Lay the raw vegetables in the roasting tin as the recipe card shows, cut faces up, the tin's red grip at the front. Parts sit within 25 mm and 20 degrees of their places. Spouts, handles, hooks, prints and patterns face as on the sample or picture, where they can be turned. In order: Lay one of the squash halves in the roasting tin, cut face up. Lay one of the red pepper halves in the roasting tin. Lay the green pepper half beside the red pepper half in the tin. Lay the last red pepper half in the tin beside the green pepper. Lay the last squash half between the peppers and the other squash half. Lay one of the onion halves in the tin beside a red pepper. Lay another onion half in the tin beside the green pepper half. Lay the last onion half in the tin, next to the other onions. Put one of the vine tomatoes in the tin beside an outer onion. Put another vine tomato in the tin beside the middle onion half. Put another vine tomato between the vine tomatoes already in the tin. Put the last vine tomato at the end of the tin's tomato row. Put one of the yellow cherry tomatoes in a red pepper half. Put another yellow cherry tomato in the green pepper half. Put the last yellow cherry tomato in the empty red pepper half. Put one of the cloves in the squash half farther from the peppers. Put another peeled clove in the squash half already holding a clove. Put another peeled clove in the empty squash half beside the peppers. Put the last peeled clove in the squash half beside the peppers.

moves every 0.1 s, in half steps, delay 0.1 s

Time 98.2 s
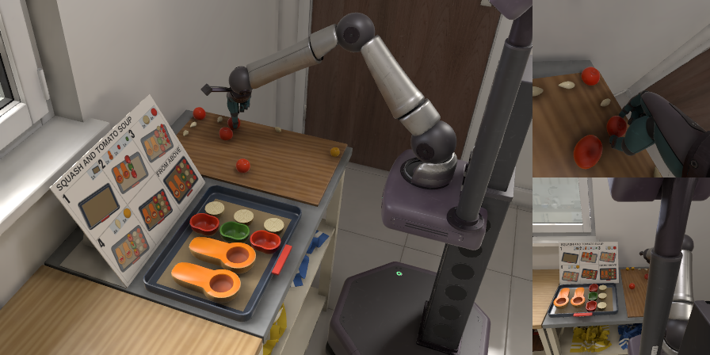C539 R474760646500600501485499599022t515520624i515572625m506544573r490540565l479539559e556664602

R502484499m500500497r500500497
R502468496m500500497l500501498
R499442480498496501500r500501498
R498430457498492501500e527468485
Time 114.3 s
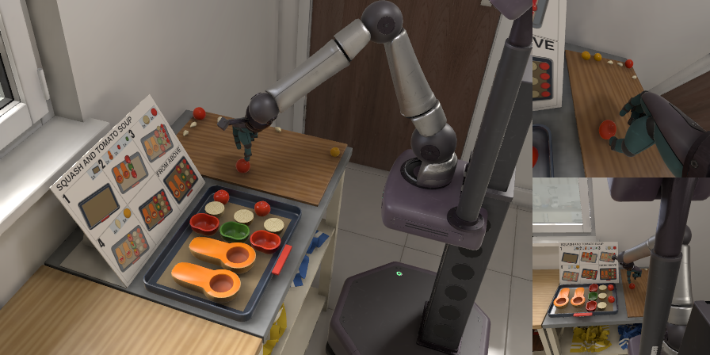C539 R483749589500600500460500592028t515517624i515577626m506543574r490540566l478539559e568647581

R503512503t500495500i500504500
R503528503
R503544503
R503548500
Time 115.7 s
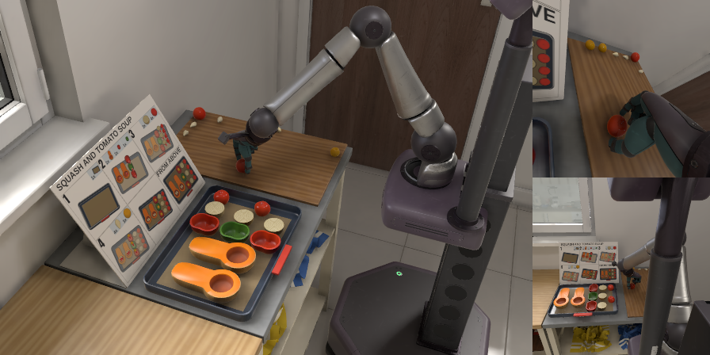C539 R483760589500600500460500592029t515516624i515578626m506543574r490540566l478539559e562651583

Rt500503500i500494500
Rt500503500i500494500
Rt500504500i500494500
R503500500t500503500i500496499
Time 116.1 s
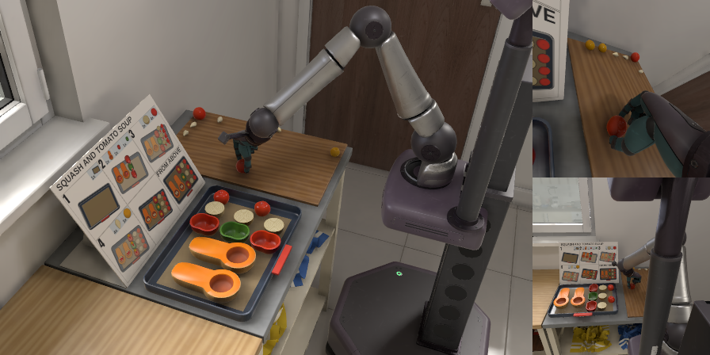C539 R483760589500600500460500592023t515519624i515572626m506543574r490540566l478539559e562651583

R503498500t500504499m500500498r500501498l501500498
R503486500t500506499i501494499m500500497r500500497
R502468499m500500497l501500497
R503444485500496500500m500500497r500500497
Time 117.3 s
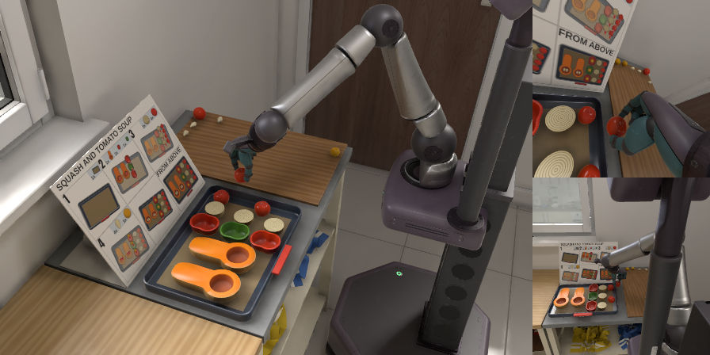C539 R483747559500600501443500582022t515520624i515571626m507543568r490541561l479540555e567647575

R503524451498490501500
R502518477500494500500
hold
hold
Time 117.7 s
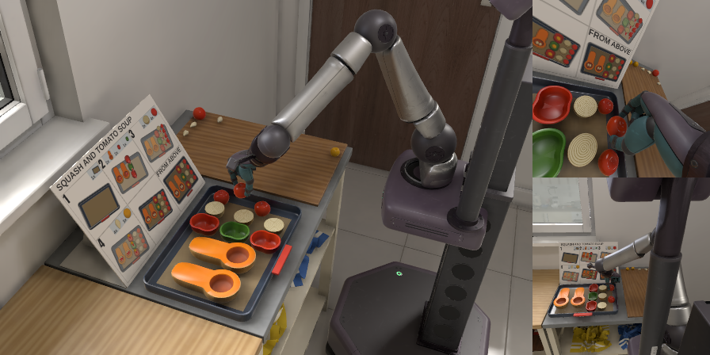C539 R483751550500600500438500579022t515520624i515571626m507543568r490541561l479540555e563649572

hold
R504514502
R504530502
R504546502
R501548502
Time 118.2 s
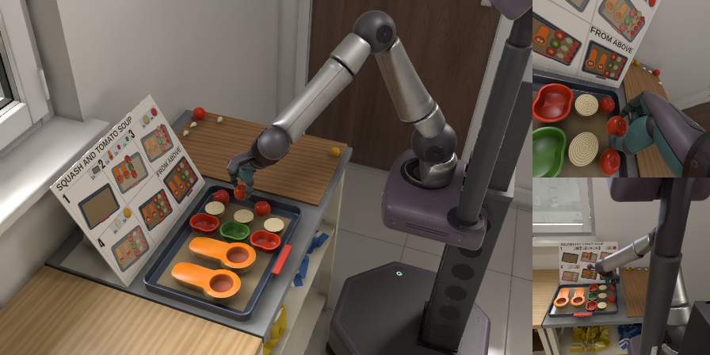C539 R483754550500600500438500578022t515520624i515571626m507543568r490541561l479540555e560650571

R501542502e473518502
R501532502
R503518500
hold
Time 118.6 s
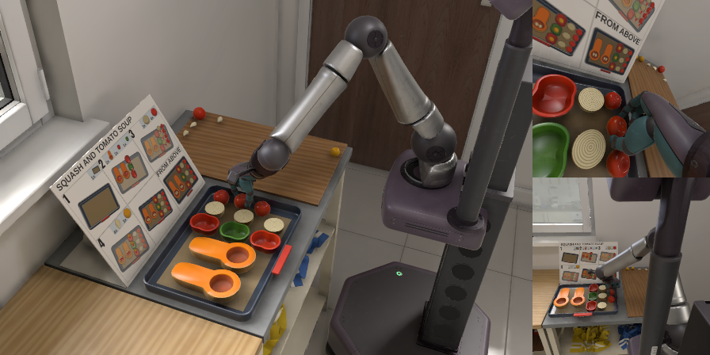C539 R483761551500600500438500579022t515520624i515571626m507543568r490541561l479540555e557652571

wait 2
Rt500504500i500496500
Rt500501500i500499500
Rt500499500i500501500
R501500502t500497500i500503500
Rt500495500i500504500
Rt500496500
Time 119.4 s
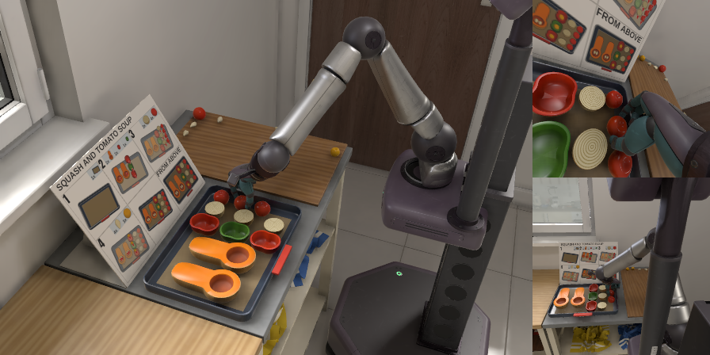C539 R483762550500600500438500579024t515519624i515572626m507543568r490541561l479540555e556653571

Rt500499500i500504500m500500502r500500501l500500501
Rm500500504r500500502l500500502
R503496500i500501500m500500504
R503482500m500500503r500500502l500500502
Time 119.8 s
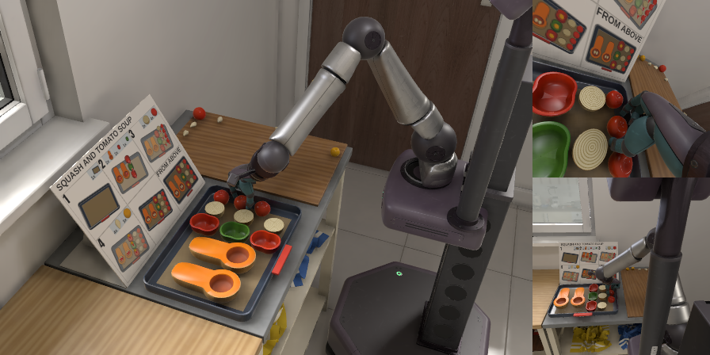C539 R483762551500600500438500579029t515516624i515577626m506543571r490541562l479540556e556653571

R501462504m500500502r500500502l500500502
R493438526498502501500
R483424555498504501500r499500502
R470432592500508500500l500499501
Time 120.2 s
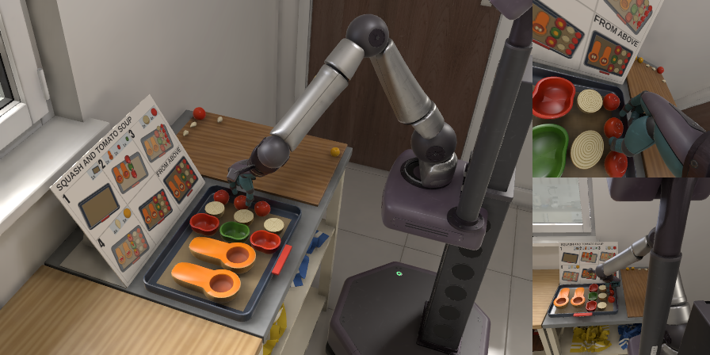C539 R482755552500600500438500579029t515516624i515577626m506543574r490541565l478540558e561649573

R460450621500510500500m500500501r500499501
R454476639500510500500e504508549
R452488646500510500500e495514554
R452496646501510502500e487522553
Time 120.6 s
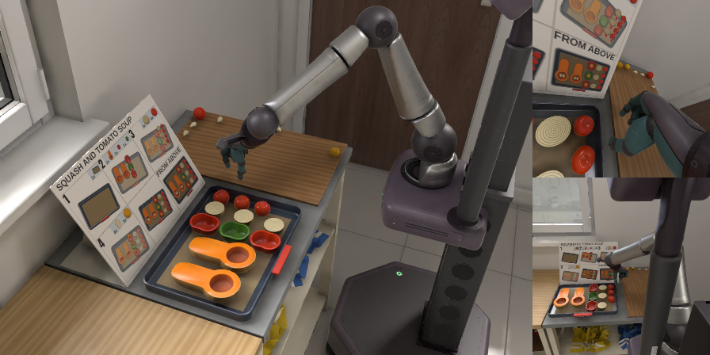C539 R475747573500600499443501582029t515516624i515577626m506543574r490540566l478539559e564649580

R452498646501510502500e482526551
R452498646501510502500e478530552
R452498646500510500500
R451498645500510500500
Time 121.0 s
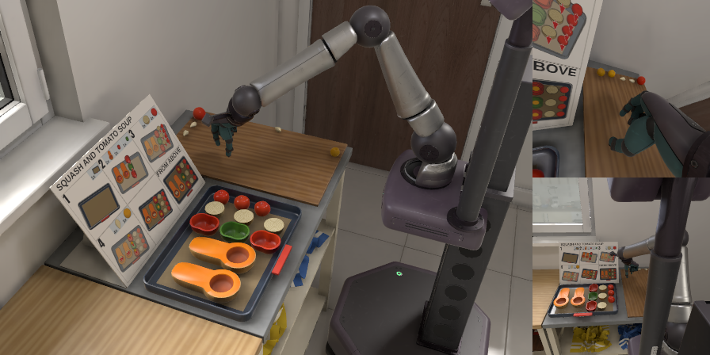C539 R466747598500600500448500585029t515516624i515577626m506543574r490540566l478539559e560654589

R451500645501508502500
R452500646501510502500
R452500646500510503500e468562558
R452498646500510503500e463572559
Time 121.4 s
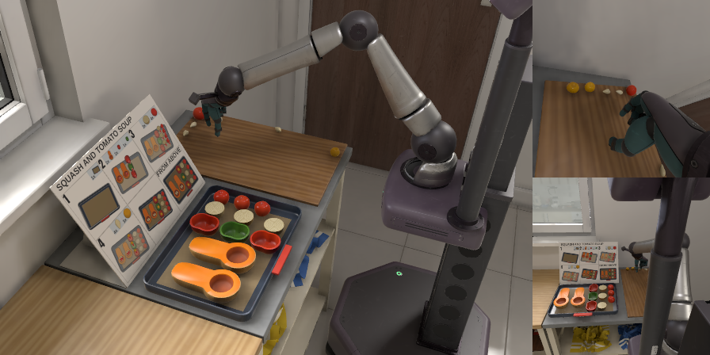C539 R459747620500600500452500588029t515516624i515577626m506543574r490540566l478539559e556660596

R454500645501510502500
R456500635501508502500
R459504623501508502500
R468508596501506502500
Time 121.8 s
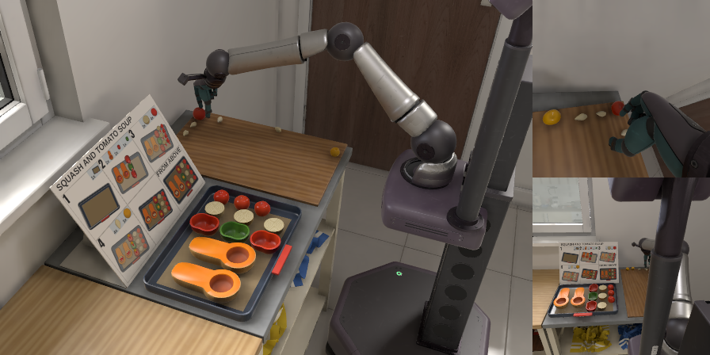C539 R449748647500600499457501591029t515516624i515577626m506543574r490540566l478539559e548677607

R478510568501506502500
R490508535
hold
hold
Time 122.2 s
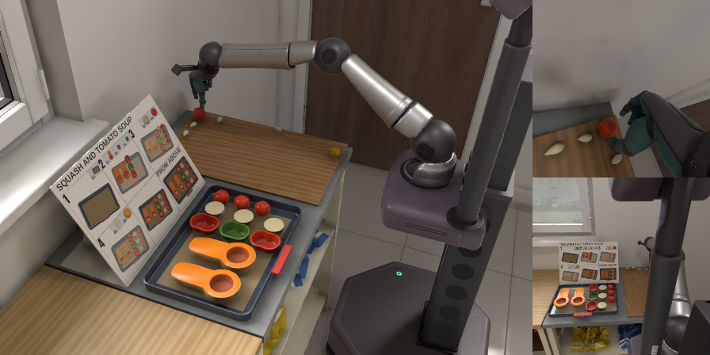C539 R446749658500600500460500592029t515516624i515577626m506543574r490540566l478539559e544685609

hold
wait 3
R502496499
hold
hold
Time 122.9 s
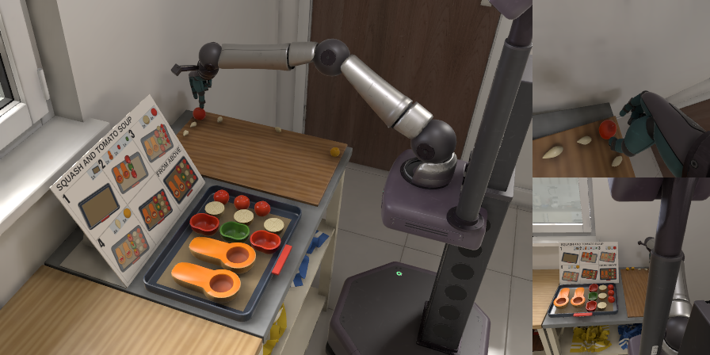C539 R445749659500600500460500592029t515516624i515577626m506543574r490540566l478539559e544685609

R502512499t500496500i500504500
R503528500
R503544500
R503548500
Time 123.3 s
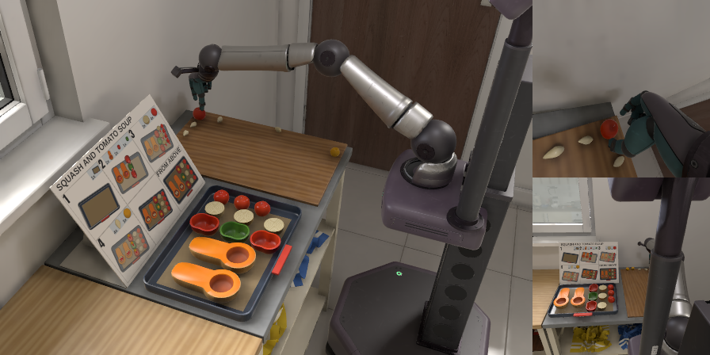C539 R445753659500600500460500592034t515513624i515581626m506543574r490540566l478539559e543686609

R503544500
R502536499
R502520499
hold
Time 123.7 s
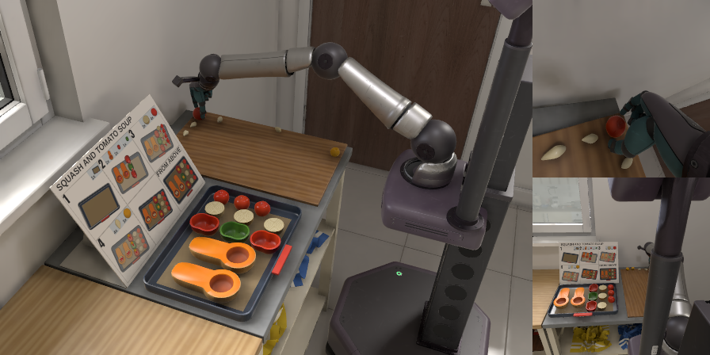C539 R445760659500600500460500592034t515513624i515581626m506543574r490540566l478539559e543688609

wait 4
Rt500506500i500495500
hold
Ri500494500
Rt500504500i500493500
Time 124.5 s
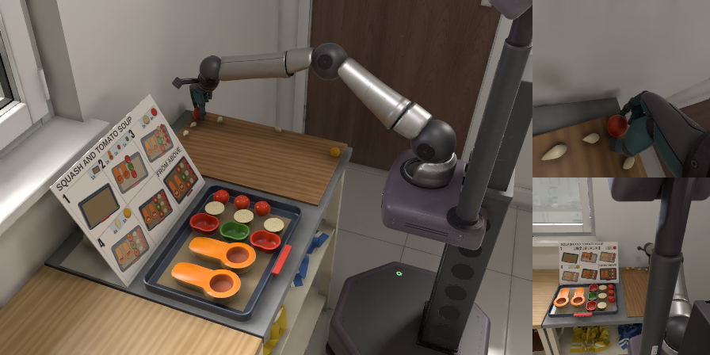C539 R445760659500600500460500592029t515516624i515577626m506543574r490540566l478539559e542688609

Rt500504500i500493500
Rt500504500i500492499
Rt500501500i501496499
Rt500504499i501494498m500500498r500500498l501500499
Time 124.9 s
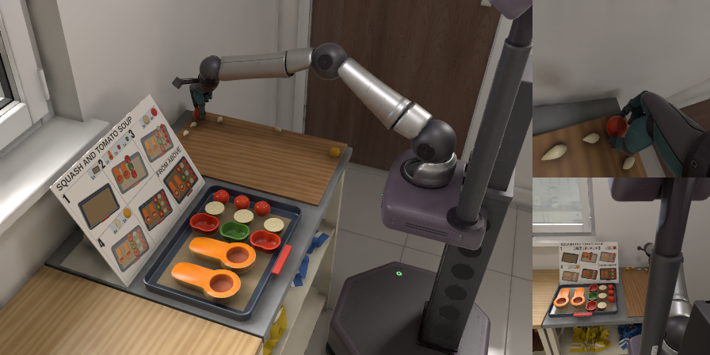C539 R445760659500600500460500592023t515519625i515571626m507543574r490540566l478539559e542688609

R503490500i501495499m500500497r500500497l501500498
R503474500t500506499i500495499m500500497l501500497
R508452488m500500497r500500497e511478501
R520430468500498500500
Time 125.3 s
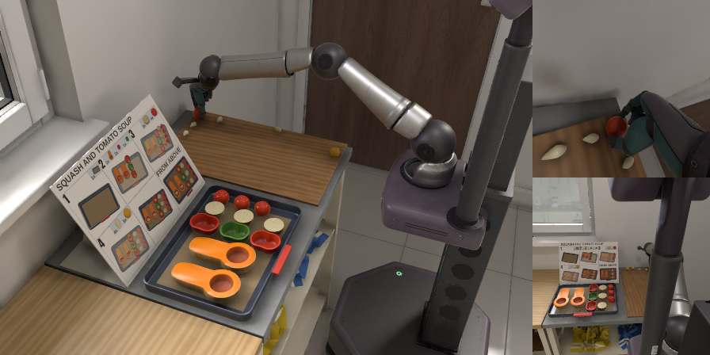C539 R445759659500600500460500592023t515519624i515570625m507543572r490540563l479539557e543688609

R537426435m500500497r500501498l500501499
R554440406
R566462383499498498500
R573482372499498498500
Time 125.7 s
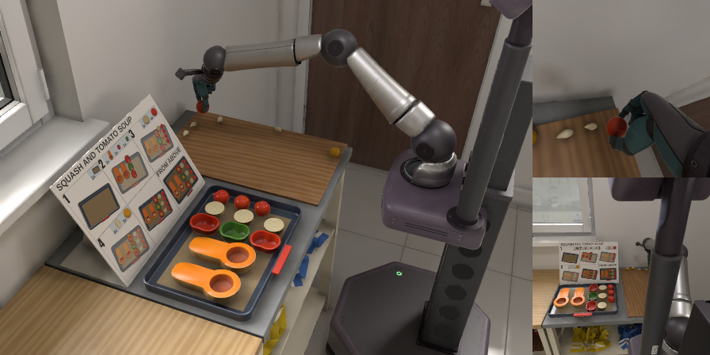C539 R450748650499600500460500591022t515520624i515570625m507543569r490541561l479540555e549675607

R576492369e554418453
R576498369500496500500
R575500368
R575500368
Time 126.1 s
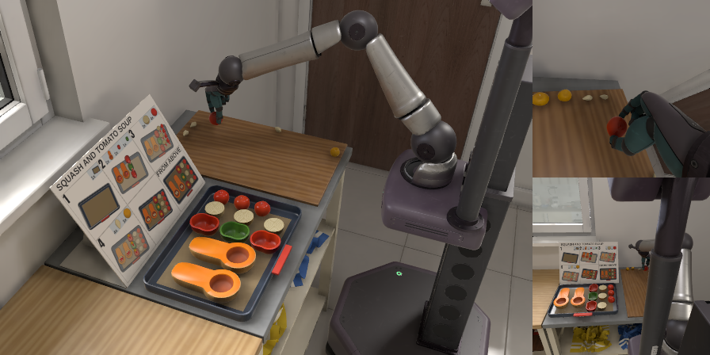C539 R463746627500600500458500591022t515520624i515570625m507543568r490541561l479540555e559659598

R575498368499498498500
R575498368e540456448
R573498369499498498500e539462452
R575500371499498498500e535468455
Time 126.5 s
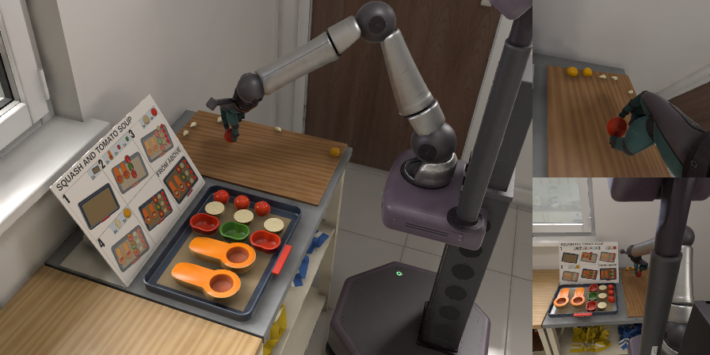C539 R475746604499600500457499590022t515520624i515570625m507543568r490541561l479540555e567650588

R575498371499496498500e534472453
R576498369e533476455
R575498368e528480456
R573498369499498498500e522484458
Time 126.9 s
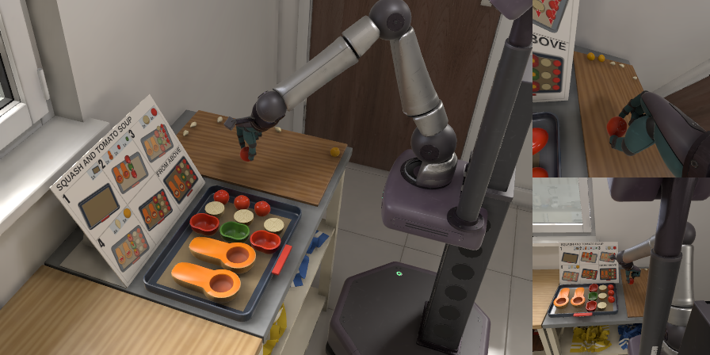C539 R488746582500600500455500589022t515520624i515570625m507543568r490541561l479540555e573644580

R573500369499496498500e516486460
R575500371e511490463
R573504375e503496466
R568510384500498500500e492502468
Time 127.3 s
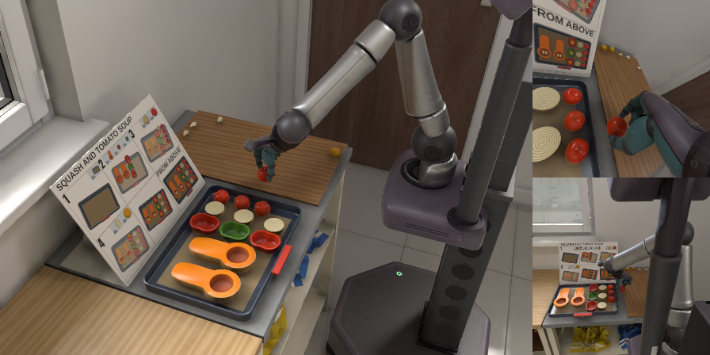C539 R501746556500600500454500589022t515520624i515570625m507543568r490541561l479540555e577641571

R556518404
R539524434
R523524462499498498500
hold
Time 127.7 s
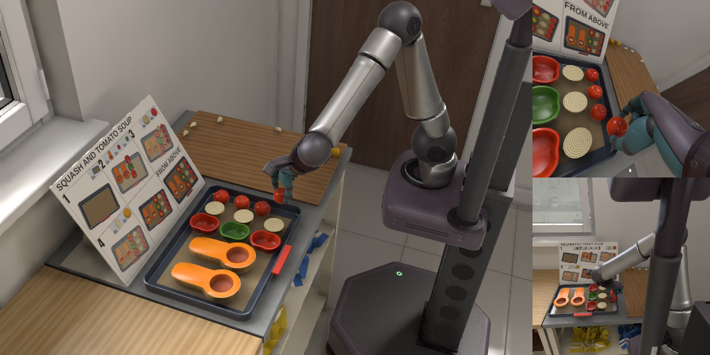C539 R510749541500600500453500588022t515520624i515570625m507543568r490541561l479540555e574642567

hold
hold
hold
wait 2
R503500503
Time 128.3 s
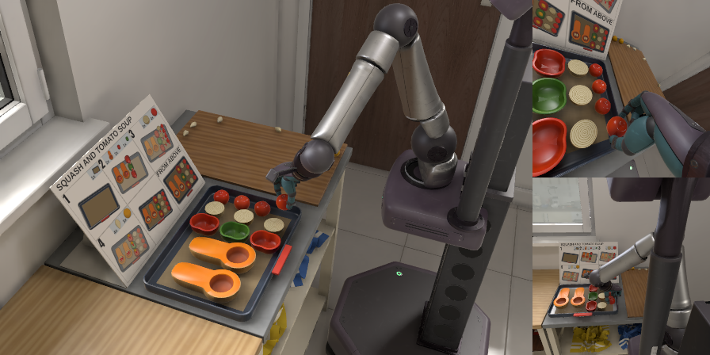C539 R511751539500600500452500588022t515520624i515570625m507543568r490541561l479540555e573643567

hold
hold
hold
R501512502
R501528502
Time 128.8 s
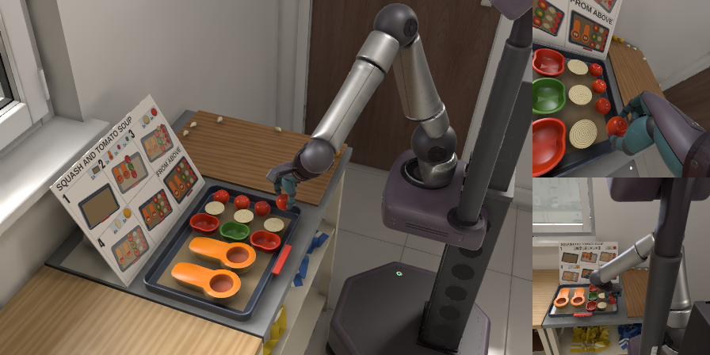C539 R511751539500600500452500588022t515520624i515570625m507543568r490541561l479540555e573643567

R501544502
R503548500
R503544500
R503534500
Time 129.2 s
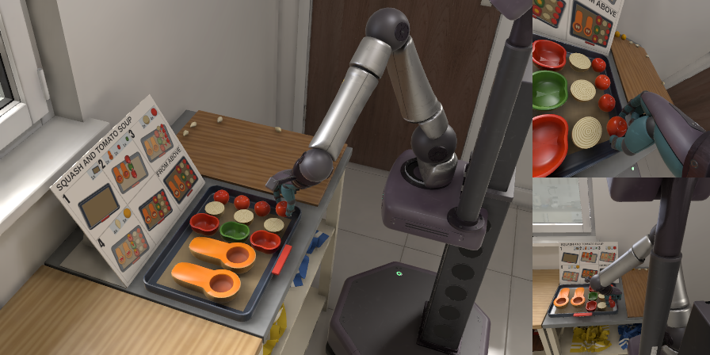C539 R511758540500600500452500588022t515520624i515570625m507543568r490541561l479540555e568645566

R503520500
hold
hold
hold
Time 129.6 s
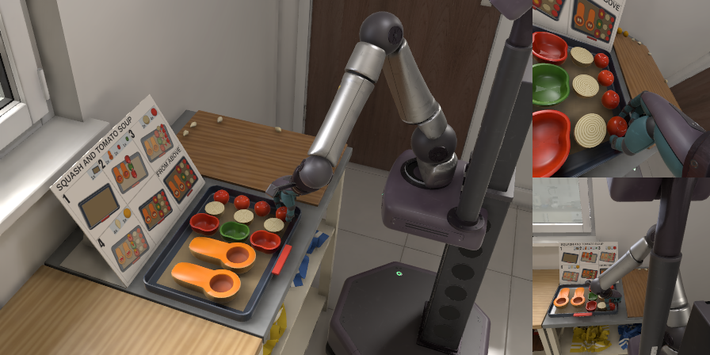C539 R511762539500600500452500588022t515520624i515570625m507543568r490541561l479540555e565647565

R501498502t501504500i501496500
Rt500501500i500499500
Rt500499500i500501500
Rt500497500i500503500
Rt500496500i500504500
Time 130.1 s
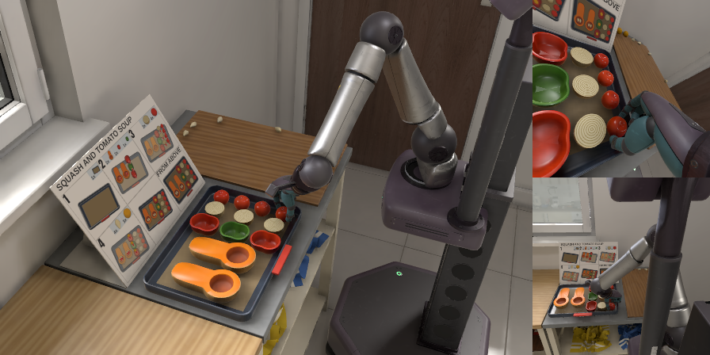C539 R511762539500600500452500588024t515518624i515572625m507543568r490541561l479540555e565647565

hold
Rt500499500i500503500m500500502r500500502l500500501
Rt500501500i500502500m500500504l500499502
R503496500m500500505r500499503l500499503
R501482502r500500502
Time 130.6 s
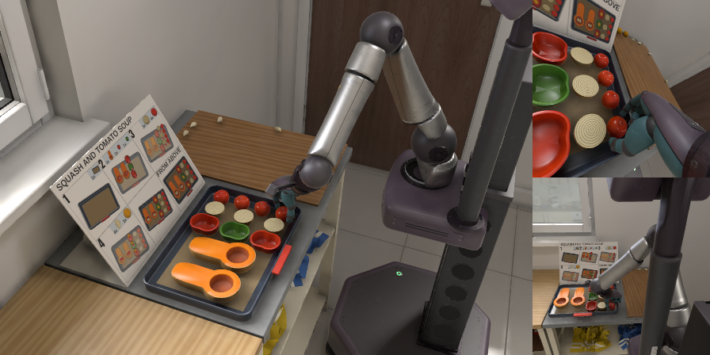C539 R511762539500600500452500588028t515516624i515576626m507543571r490541563l479540557e565647565

R499462506r500500502l500500502
R484436521500500503500m500500501r500500502
R463424543498498504500
R438432572496496508500e543480537
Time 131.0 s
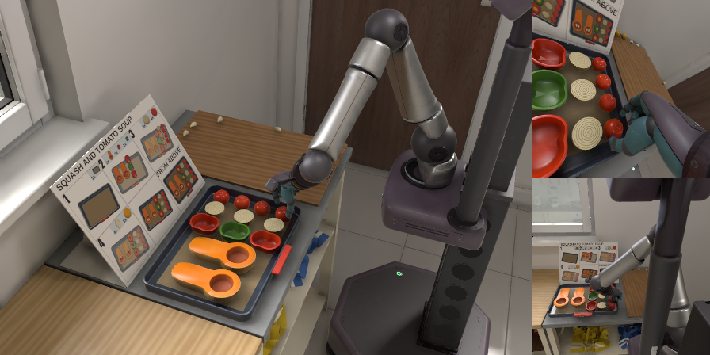C539 R509755541500600500452500588028t515517624i515576626m507543574r491540565l478540559e571643567

R416452596496494508500
R404474610495492509500
R397488614495492509500
R398496615495494509500
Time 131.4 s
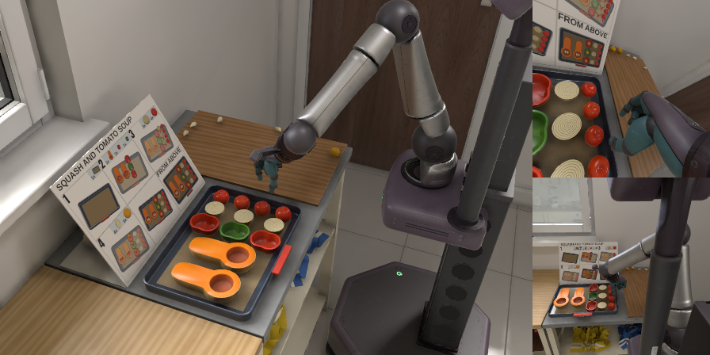C539 R497747554496600497450500586028t515517624i515576626m507543574r491540566l478540559e574642572

R397500617495494509500
R397500617495494509500e464530553
R398498618495494509500e460534559
R398498615495494509500e459540560
